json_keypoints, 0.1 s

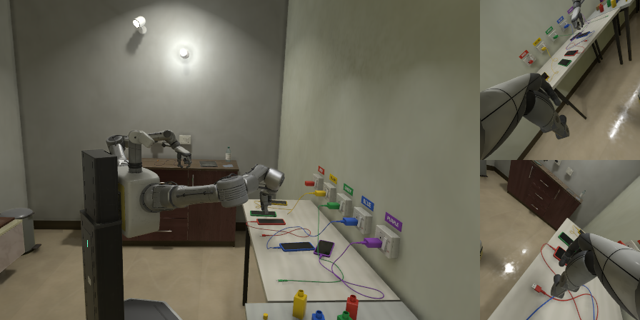R 551 -386 129, 2 3 -100, 53 85 3, 9, tips 17 32 122, 18 69 123, 7 47 80, -11 43 71. L 540 371 203, 4 -8 -100, -50 86 -9, 12, tips 16 -31 122, 18 -71 123, 7 -47 80, -11 -44 71. Base. Camera -544 -1480 690, 63 75 -19, 77 -64 4
{"right": {"points": [548.5, -389.6, 249.4, 542.7, -398.4, 128.9, 558.3, -373.5, 130.0], "thumb": [16.6, 32.3, 122.4], "index": [18.0, 69.0, 123.4], "middle": [7.0, 46.6, 79.9], "ring": [-10.8, 43.5, 71.1]}, "left": {"points": [535.4, 379.8, 322.8, 532.5, 384.4, 201.8, 548.5, 356.9, 204.6], "thumb": [16.4, -31.0, 122.3], "index": [17.8, -71.3, 123.2], "middle": [6.7, -47.1, 79.8], "ring": [-10.8, -43.6, 70.8]}, "base": [0.0, 0.0, 0.000]}

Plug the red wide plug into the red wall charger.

{"right": {"points": [558.4, -396.9, 201.5, 550.5, -408.7, 81.5, 566.9, -384.4, 81.6], "thumb": [16.9, 32.2, 122.4], "index": [17.9, 69.1, 123.3], "middle": [6.9, 46.6, 80.0], "ring": [-10.8, 43.5, 71.2]}, "left": {"points": [535.2, 379.9, 322.8, 532.2, 384.7, 201.9, 548.2, 357.0, 204.7], "thumb": [16.5, -31.5, 121.6], "index": [17.4, -71.1, 123.2], "middle": [6.6, -47.2, 80.1], "ring": [-11.2, -43.4, 70.7]}, "base": [0.0, 0.1, 0.000]}
